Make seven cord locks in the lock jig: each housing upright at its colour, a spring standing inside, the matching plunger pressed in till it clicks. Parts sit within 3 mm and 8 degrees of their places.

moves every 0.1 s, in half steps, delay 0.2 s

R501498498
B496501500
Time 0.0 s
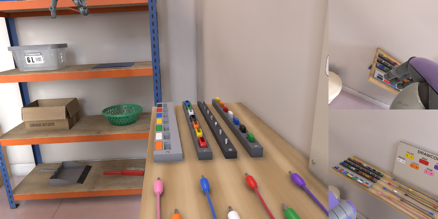C516 R426476466500600500598500479093t515490622i521603619m504605623r487605619l472601598e396437444

B487505500
B474511500
B462516500
B452519499
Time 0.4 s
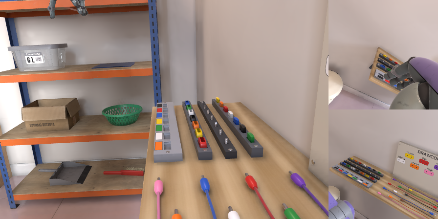C516 R423476467500600501598500479093t515490622i521603619m504605623r487605619l472601598e394437446

B446521499
B443523500
B444522500
B448521500
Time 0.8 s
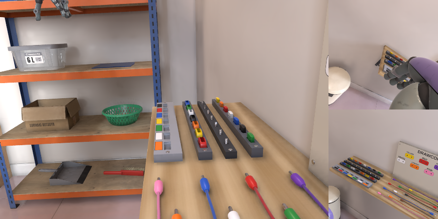C516 R404476481500600500598500479093t515490622i521603619m504605623r487605619l472601598e377437458

B456518500
B466514500
B478508500
B490504500
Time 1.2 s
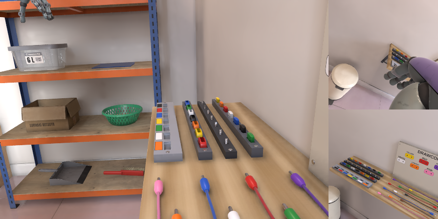C516 R385476494501600500598499479093t515490622i521603619m504605623r487605619l472601598e357437471

hold
hold
hold
hold
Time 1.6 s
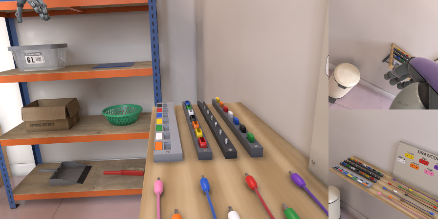C516 R382476496500600500598500479093t515490622i521603619m504605623r487605619l472601598e352437475

R501498498m500499500
Ri498500500m500488501r500493502l500499501
Ri496500500m500458493r500469502l501484506
Ri495500500m501444481r502439484l505455503
Rm502448469r503436461l508439485
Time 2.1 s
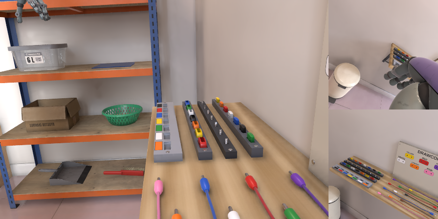C516 R382476496500600500598500479093t515490622i521603619m504603623r487604620l472601599e352437475

Rm502471474r502457457l508450470
Ri499500500r500485473l505473472
Rm501495492r501497493l503491483
Rm500497493r501499497l502497492
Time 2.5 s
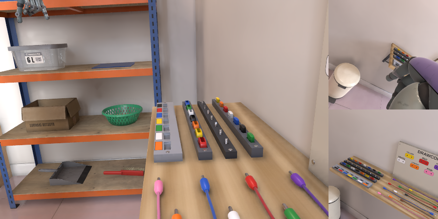C516 R382476496500600500598500479068t515490622i516603619m505542597r490535590l478542590e352437475

R510502489t500504500i500497501r501499497l502499495
R526510475t500507500i500494502m500499497
R546520459500498500500t500510500i500491503
R564528441500496500500t500511500i500490503
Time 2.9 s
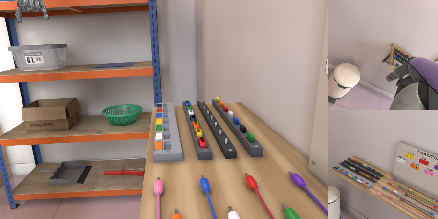C516 R382476495500600500598500479064t515491622i516603619m506537588r491532580l481533572e352437474

R575532433500496500500t500510497i499490498
R580532429500496500500t500511489i499489491
R580532429500496500500t500510487i500489486
R578534428500496500500t501509488i502490486
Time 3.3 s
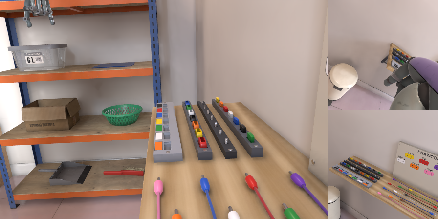C516 R392481487500600500598500480048t515501622i516593622m506536587r491532579l481533571e362442464

R580534429t501509492i502490491
R579534431499496497500t501510495i501490496
R579534431t501510496i501491498
R577534430500496500500t501511498i501491499
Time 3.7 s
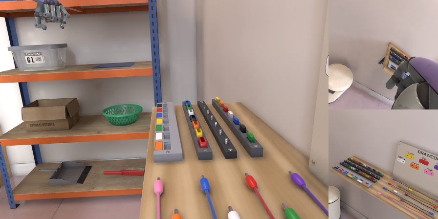C516 R407488474499600500599501483029t516514609i516579608m506536587r491532579l481533571e375449451

R577532430500496500500t501510499i501495500
R577532430t500502500i500495500
R577534430501496498500t500499500i500497500
R579534431501496498500t500499500
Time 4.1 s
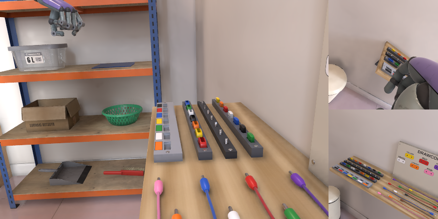C516 R425496459499600500599501486009t517528604i518567605m506536587r491532579l481533571e387455438

R580534429499496497500t500502500
R579532431t500500499i500499499
R576534431498496499500t501503498i501495498m500499499r500499498l501499498
R576534431500496500500t500501500i500499500m500500501r500500499l501500500
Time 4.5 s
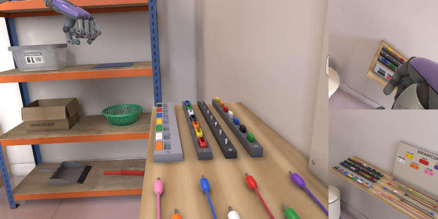C516 R439502447500600501599501489007t517528604i518565605m506536587r491532579l481533571e399461425

R577534430501496498500t500502500i500498500m500501500r500500499l501500500
R577534430501496498500t500501501i500502501m500501501
R577532430
R579532431498496499500
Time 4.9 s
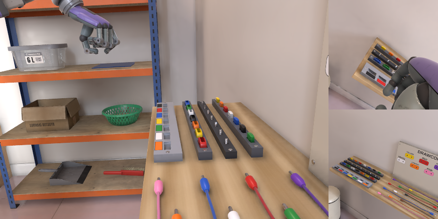C516 R456510432499600500600501492004t518531604i518563604m506536587r491531578l482532570e411467414

R579534431
R577534430501496498500
R576534431501496498500
R576532431
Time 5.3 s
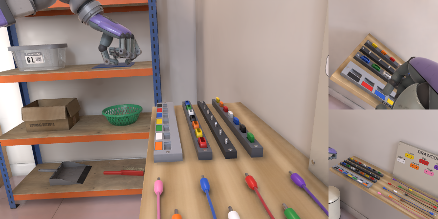C516 R472516419499600500600501494004t518532604i519564605m506537587r491532578l482532570e424473403

R578534432498498499500
R579534431498496499500
R577534430
R577532430501496498500
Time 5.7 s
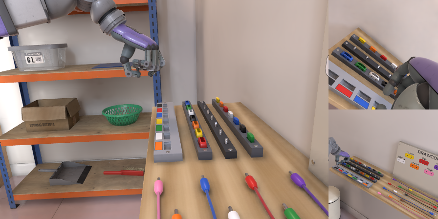C516 R487523406499600500600501496004t518532604i519564605m506537587r491532578l482532570e437478392

R575532433501496498500
R572530436
R560526446498498499500
R544518460498498499500
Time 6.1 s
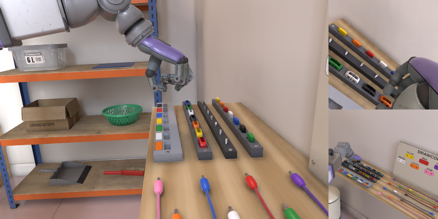C516 R503530393499600500600501500004t518532604i519564605m506537587r491532578l482532570e451484381

R527512474
R511504488
R502498496501500498500
R498496499
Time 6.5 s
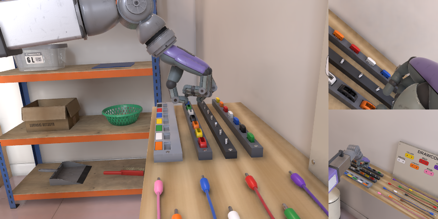C516 R513535384499600500600501501004t518532604i519564605m506537587r491532578l482532570e461487374

hold
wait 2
R496496498
hold
hold
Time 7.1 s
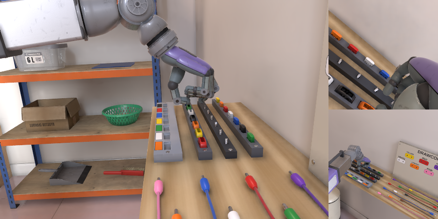C516 R513535384500600500600500501004t518532604i519564605m506537587r491532578l482532570e461487374

hold
R499516497
R499534497
R499540497
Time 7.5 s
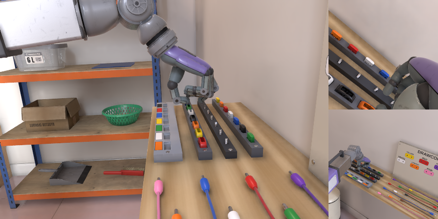C516 R513535384500600500600500501004t518532604i519564605m506537587r491532578l482532570e461487374

R497536496
R497530496
R499530497
R498524499
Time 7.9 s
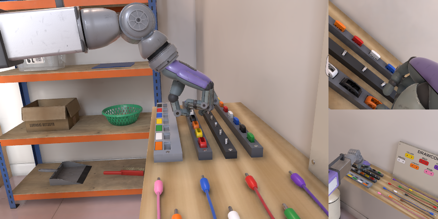C516 R513543383500600500600500501004t518532604i519564605m506537587r491532578l482532570e461493374

R498520499
R498512499
hold
hold
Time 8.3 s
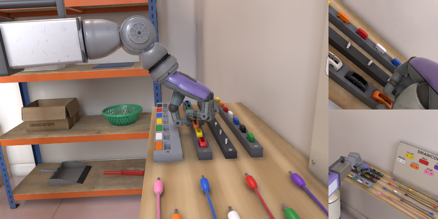C516 R513548383500600500600500501004t518532604i518564605m506537587r491532578l482532570e461498374

hold
Rt500504500
Rt500505500
Rt500502500
Rt500502498i500496498m500499498r500499498l501500499
Rt500503498i500495498m500498496r500499496l501499496
Rm500498496
Rm500498496r500499496l502499496
Rt501504498m500498496r500499496l502500496
R499494497m500498496r500499496l501500496
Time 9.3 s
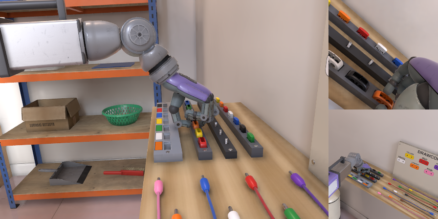C516 R513548384500600500600500501003t517532605i518564605m506535584r492531575l482532567e461498374

R499484497m500499496r500499496l501500497
R496472495m500499496r500499496l500500497
R492466494t500503499i501497499m500499496r500499496
R482468475i500498499m500500497r500500496
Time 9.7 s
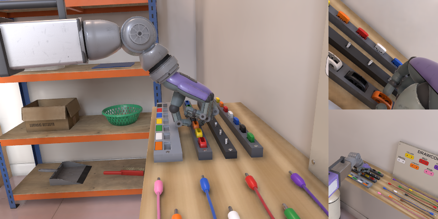C516 R513547383500600500600500501000t518534603i518561604m506533579r492530571l483531562e461497374

R475476462t499499501i500498500m500504510r499502509l499501510
R480488469t499502501i500496500
Rt499503501
Rt500504501i501496500r500501502
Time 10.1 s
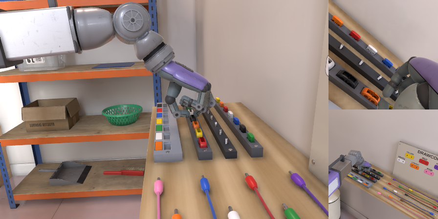C516 R510541379500600500600500501000t518537603i519559603m507533577r492529570l483531562e458493370

Rt500501500i500501500
R503496506t500495500i499507501
R511496517t500492501i498509501
R517498524i499507501
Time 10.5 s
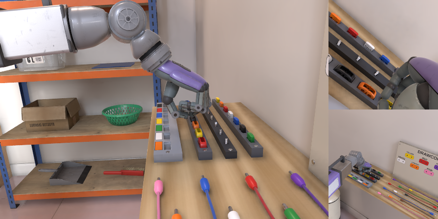C516 R510541378500600500600500501000t517540604i520555603m507536587r491531578l482532570e457493369

R516502526t500496500
R511506517
R505510507
R500516500
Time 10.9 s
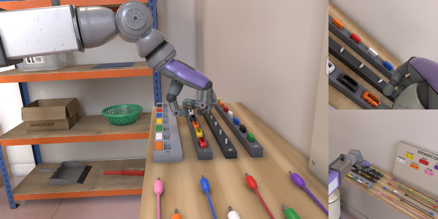C516 R512541382500600500600500501003t517532605i518564604m507536587r491531578l482532570e460492373

R496522498
R498524499
R498522499
R498514499
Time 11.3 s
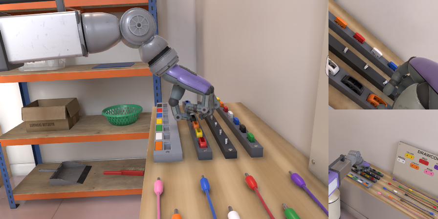C516 R513544383500600500600500501004t517532604i518564604m507536587r491531578l482532570e461495374

hold
hold
Rt500501500
Rt500504500
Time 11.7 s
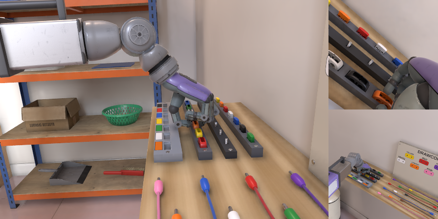C516 R513548383500600500600500501004t517532604i518564605m507536587r491531578l482532570e461498374

Rt500505500
hold
hold
hold
Rt500501500
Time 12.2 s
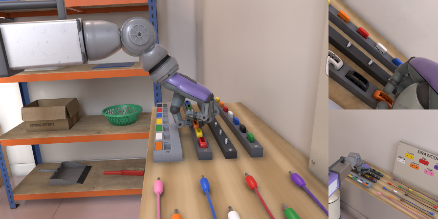C516 R513548383500600500600500501000t517536604i518564605m507536587r491531578l482532570e461498374

Rt500501500
hold
Rt500502500
hold
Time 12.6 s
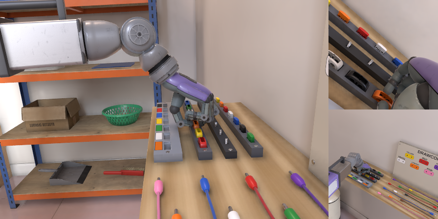C516 R513548383500600500600500501000t517538604i518564605m507536587r491531578l482532570e461498374

hold
Rt500499500
Rt500499499i500497499m500499499r500500498l501500499
Rt500500498i500496498m500498496r500499496l501499497
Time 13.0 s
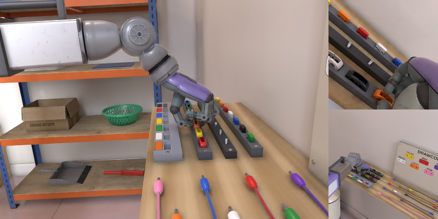C516 R513548383500600500600500501000t517539604i518564605m507536587r491531578l482532570e461498374

Rl502499496
Rt501501499m500498496r500499496l502499496
Rm500498496r500499496l502500496
Rm500498496r500499496l501500497
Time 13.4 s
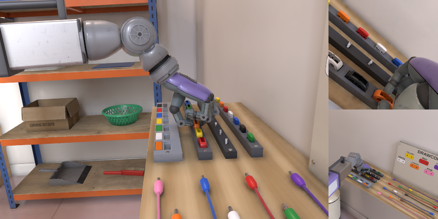C516 R513548383500600500600500501000t517538603i518563604m507535583r491530575l483531567e461498374

R498492499m500499496r500499496l501500497
R498484499m500499496r500499496l500500497
R496472495i500498500r500499496
R494466490t499502499m500500497r500500496
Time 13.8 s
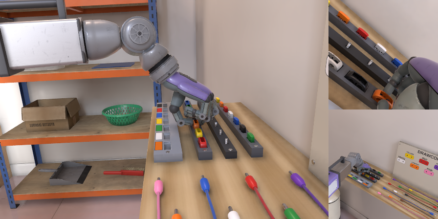C516 R513547383500600500600500501000t518538603i518562603m507533579r492529572l483531562e461498374

R480468469m500500497
R460476443t500503499r500500497
R443486419i500498499r500500497
R437494409
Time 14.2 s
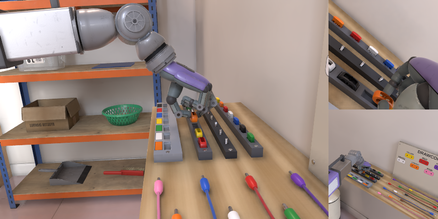C516 R511542380500600500600500501000t517538603i518562604m507533575r492529568l483531560e459493372

R442500416
R451506429
R469506455
R484504478
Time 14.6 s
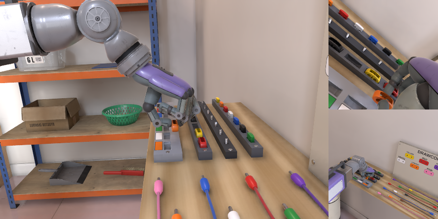C516 R500541363500600500600500501000t517538603i518562604m507533574r492529567l483531560e448492358

hold
hold
hold
R500508500
R500518500
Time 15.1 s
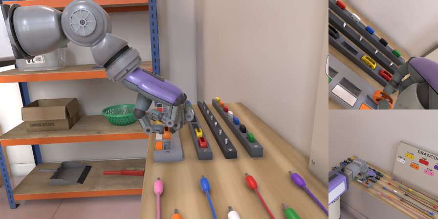C516 R497542359500600500600500501000t517538603i518562604m507533574r492529567l483531560e444493353

R498522499
R499518497
R499514497
R498512499
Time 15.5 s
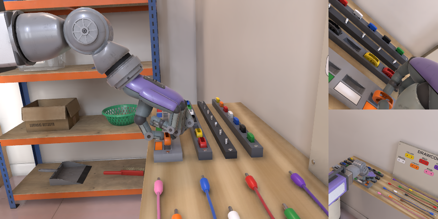C516 R497545359500600500600500501000t517538603i518562604m507533574r492529567l483531560e444496353

R498508499
hold
hold
hold
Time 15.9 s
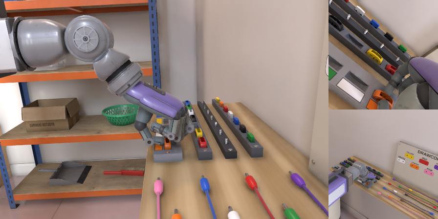C516 R497548359500600500600500501000t518538603i518562604m507533574r492529567l483531560e444498353

Rt500501500i500499500r500500499
Rt499500500i500499500r500500501l500500501
Rt500499500i500501500r499500500l500500499
Rr500500499l501500500
Rt501499500i500502500r500500499l501500500
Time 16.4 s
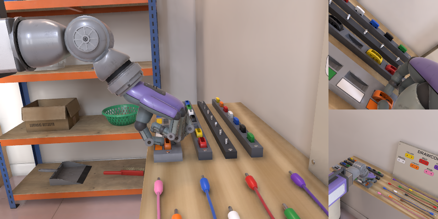C516 R497548359500600500600500501000t517538603i518562604m507533574r492529568l483531560e444498353

Rt500498501
Rt500498500i499502500
hold
Ri500501500
